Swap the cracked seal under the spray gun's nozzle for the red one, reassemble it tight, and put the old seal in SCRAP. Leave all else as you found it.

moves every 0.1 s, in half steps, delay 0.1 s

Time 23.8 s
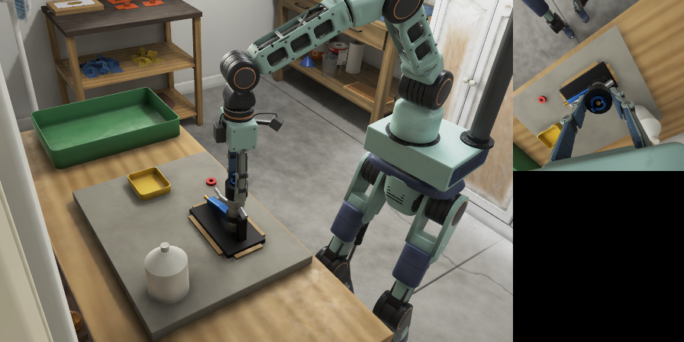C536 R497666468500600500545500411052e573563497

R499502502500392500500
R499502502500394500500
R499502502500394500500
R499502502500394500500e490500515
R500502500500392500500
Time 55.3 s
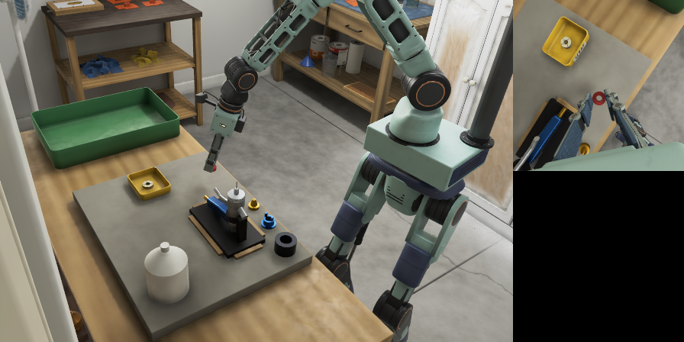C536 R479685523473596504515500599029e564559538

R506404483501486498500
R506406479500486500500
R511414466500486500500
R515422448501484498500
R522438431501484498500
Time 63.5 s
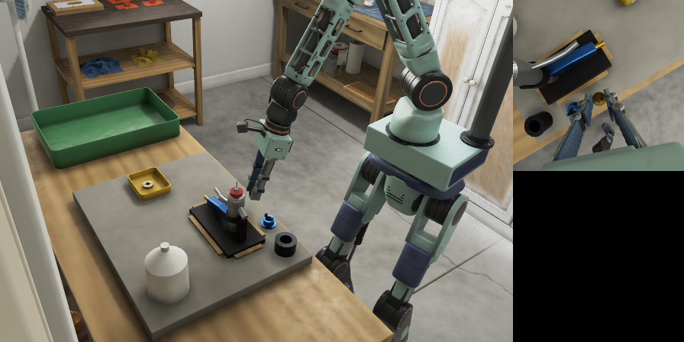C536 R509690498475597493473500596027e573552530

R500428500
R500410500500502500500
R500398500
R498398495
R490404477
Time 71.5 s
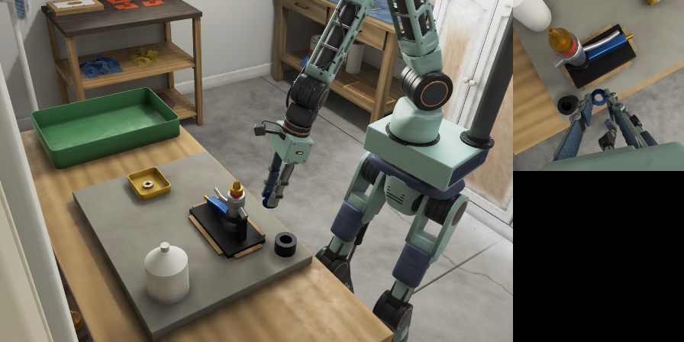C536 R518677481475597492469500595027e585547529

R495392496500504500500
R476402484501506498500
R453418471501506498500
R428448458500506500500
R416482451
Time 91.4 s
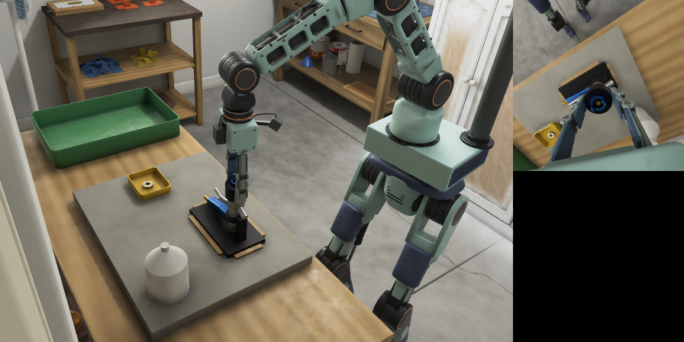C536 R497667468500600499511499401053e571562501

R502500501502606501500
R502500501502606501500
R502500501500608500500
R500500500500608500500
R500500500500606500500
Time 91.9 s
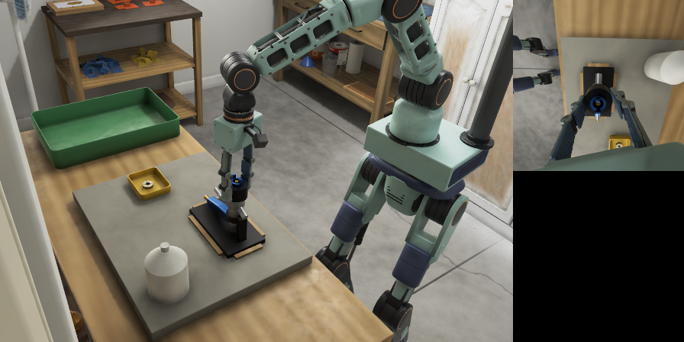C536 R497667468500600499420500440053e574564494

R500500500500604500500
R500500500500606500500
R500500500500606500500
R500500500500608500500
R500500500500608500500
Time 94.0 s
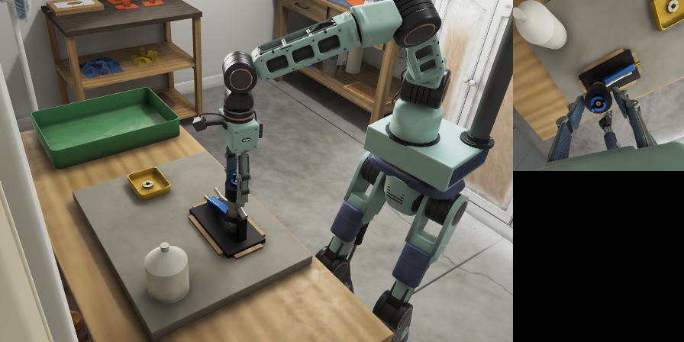C536 R497667468500600500448500586064e579569483

R500500500500398500500
R500500500500396500500
R500500500500396500500
R500500500500398500500
R500500500500398500500
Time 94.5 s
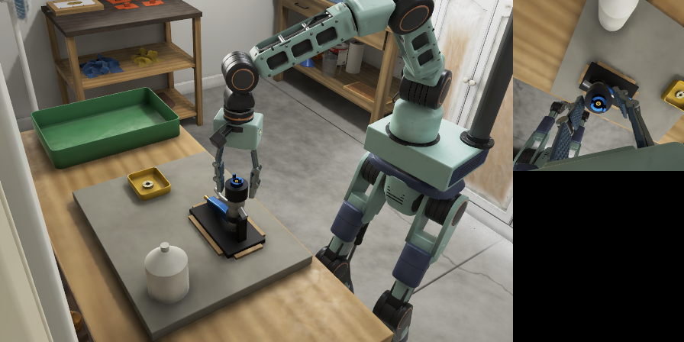C536 R497667468500600500400500504064e576565490

R500500500500398500500
R500500500500398500500
R500500500501400498500
R500500500501398498500
R500500500500398500500
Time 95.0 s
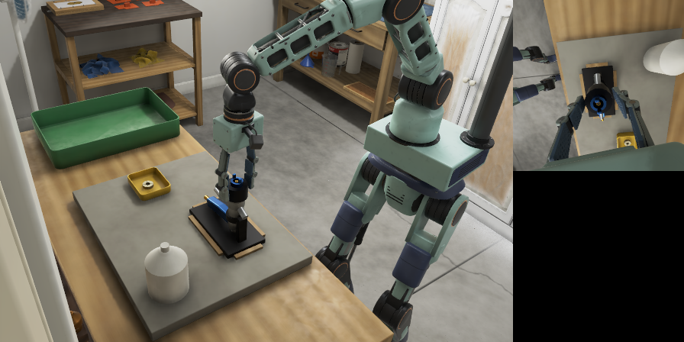C536 R497667468500600500440500420064e573563496

R499500502500398500500
R499500502500398500500
R500500500500398500500
R500500500501398498500
R500500500501398498500
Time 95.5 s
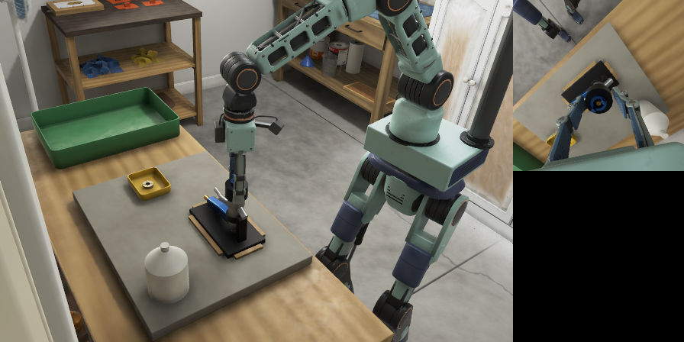C536 R497667468500600500533500406064e570562503

R500502500501398498500
R500500500500398500500
R500500500500398500500
R500500500501398498500
R500500500501398498500
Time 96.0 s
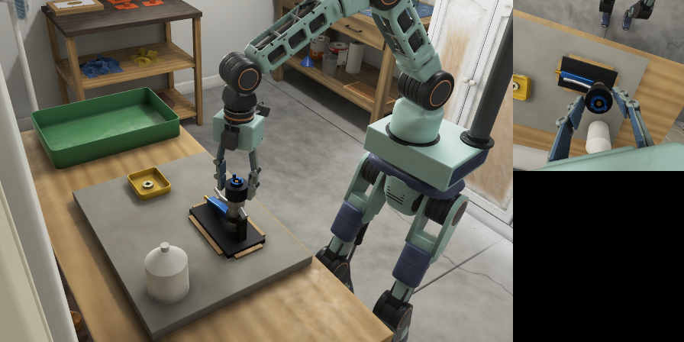C536 R497667468500600500597500475064e567562509

R500502500498398499500
R502502501498398499500
R500500500500398500500
R500500500502398501500
R500500500501398498500
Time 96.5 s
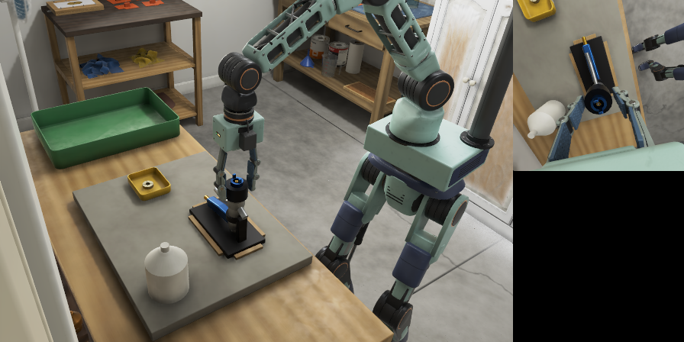C536 R497667468500600500575500566064e564562515

R500500500501398498500
R498500499500398500500
R500500500500398500500
R500500500500406500479
R500502500500442500500
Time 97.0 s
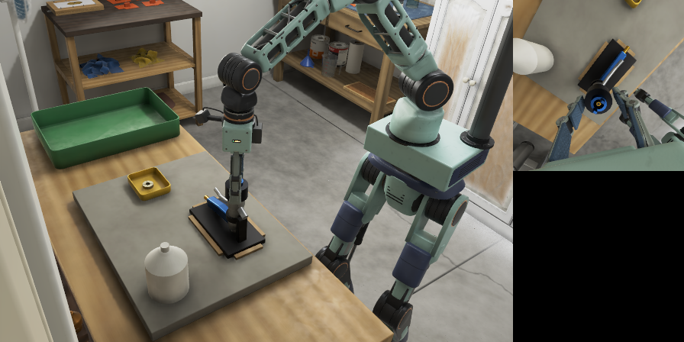C536 R497667468500600500488500599063e560564520

R500502500500480500500
hold
R502502501500508500500
R502502501500548500500
R502502501500588500500
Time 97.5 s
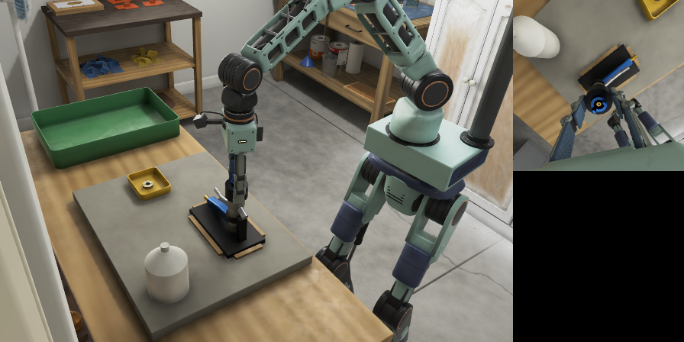C536 R497667468499600500494500600053e560563520

R502502501500606500500
R502502501500608500500
R502502501500610500500
R502502501499610502500
R502502501499610502500
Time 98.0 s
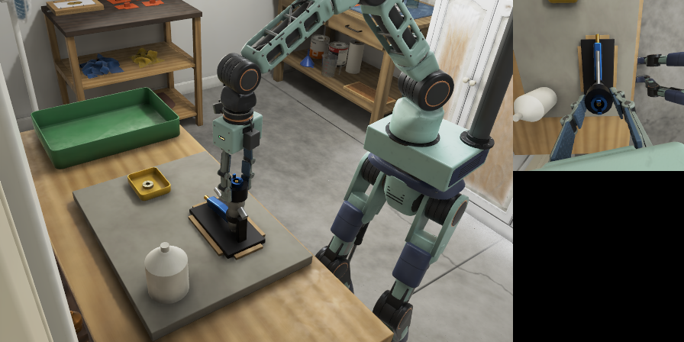C536 R497667468500600500582499558053e564562514

R500502500499610502500
R500502500499610502500
R500502500499610502500
R500502500501608503500
R500502500501608503500
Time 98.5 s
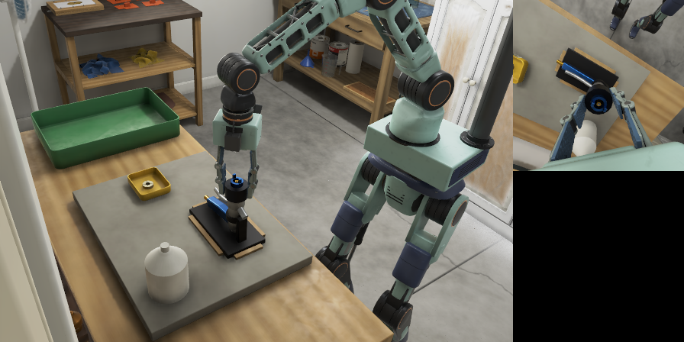C536 R497667468501600499591499459053e567562508

R500502500501608503500
R500500500501610503500
R500500500502608501500
R500500500502608501500
R500500500502608501500e517506468
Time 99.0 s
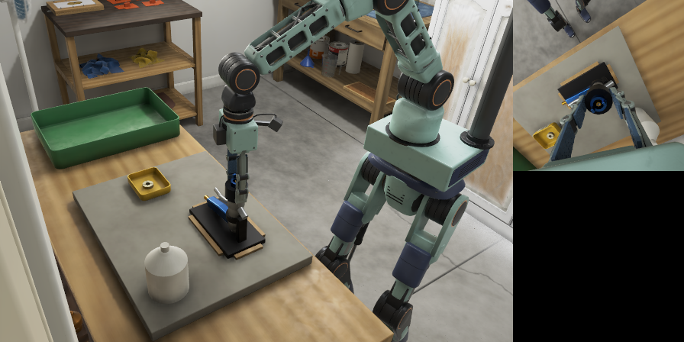C536 R497667468500600499511499401053e570562502

R500500500502606501500
R500500500502606501500
R499500502502608501500
R499500502503608499500
R499500502503608499500
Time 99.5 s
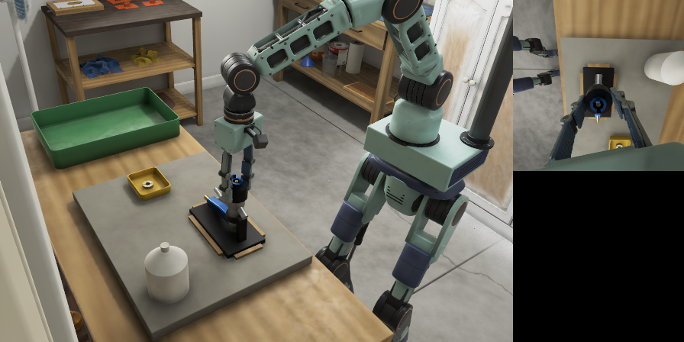C536 R497667468500600499420499440053e574564495

R499500502503606499500
R499500502503608499500
R499500502501610498500
R499500502501608498500
R499500502501606498500
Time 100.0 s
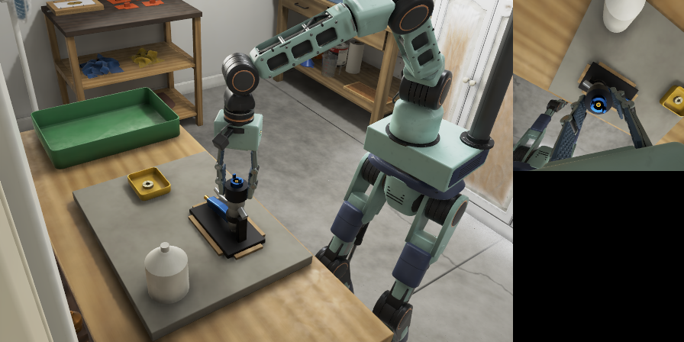C536 R497668468499600500407500537053e577566487

R499500502501606498500
R501500503501596498500
R501500503500582500500
R501500503500568500500
R500500500500554500500
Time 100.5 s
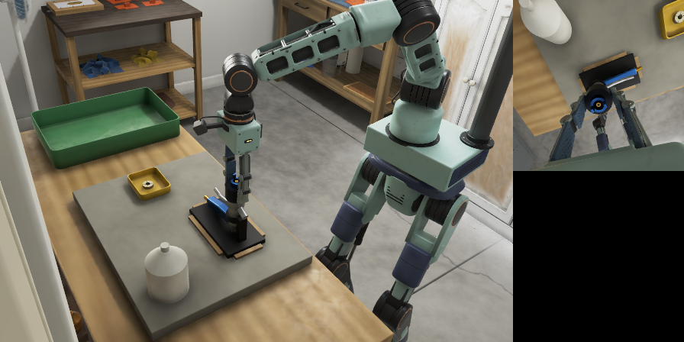C536 R497668468500600500464500593053e580570482

R498500499500532500500
R500500500500512500500
hold
R500500500
R500500500500504500515
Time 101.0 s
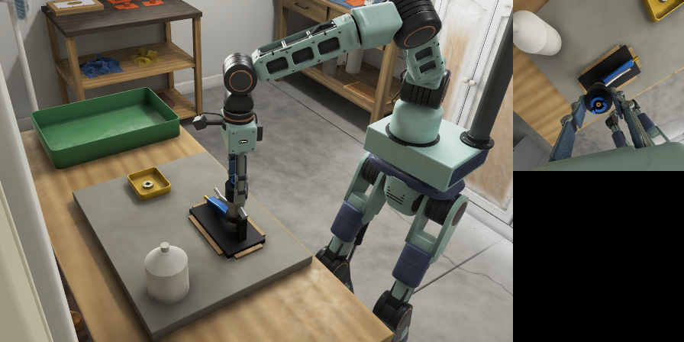C536 R497668468500600500477500597052e580570481

hold
R500498500
hold
R500496500500500500528
R500480500
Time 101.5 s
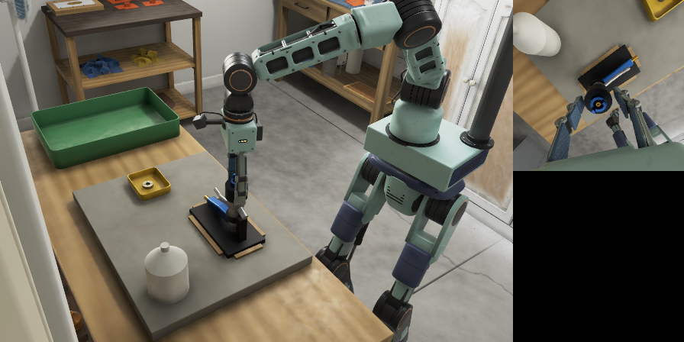C536 R497667468500600500478500598073e580570481

R500460500e510490502
R500436500499496504500e519480507
R502426501498490506500
R503432503496482511500
R507448505494476517500
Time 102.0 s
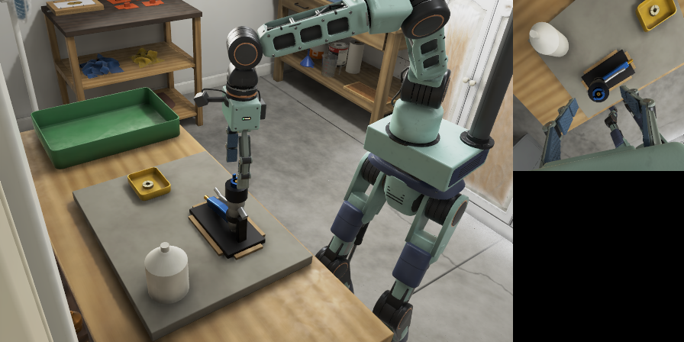C536 R497651468495600497470501596095e586563485

R516458508492472521500
R524462511492472521500
R530464516494472521500
R532470518497474520500
R528478515498480516500
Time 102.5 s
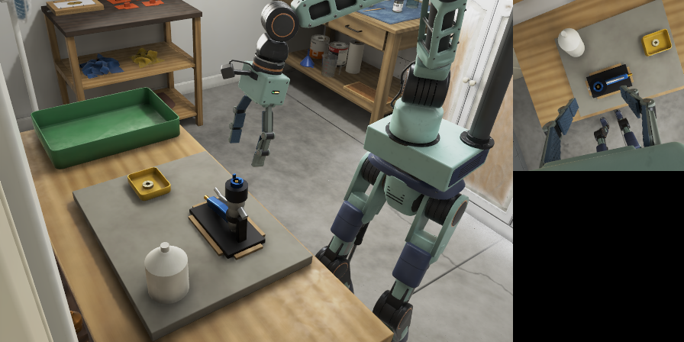C536 R504640472477596487447498584095e602549501

R520486510500486511500
R509494504500492504500
hold
hold
hold
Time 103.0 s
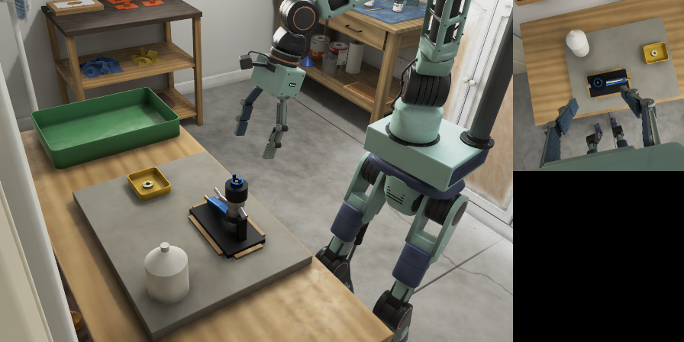C536 R506638473473595485441496581095e606545507

hold
hold
hold
hold
hold
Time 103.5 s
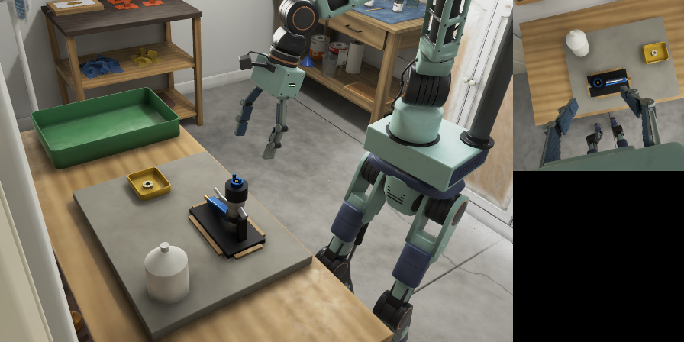C536 R506638473473595485441496581095e606546507

hold
hold
hold
hold
hold
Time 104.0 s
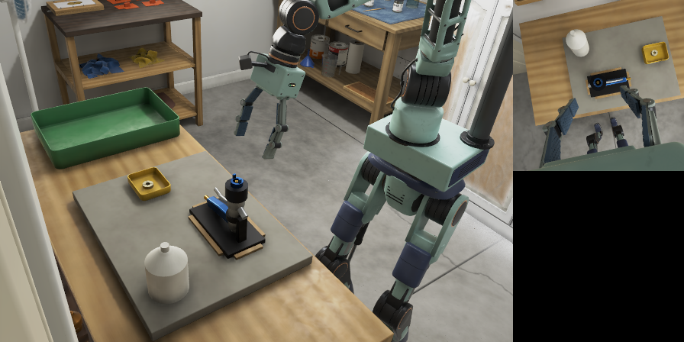C536 R506638473473595485441496581095e606546507

done
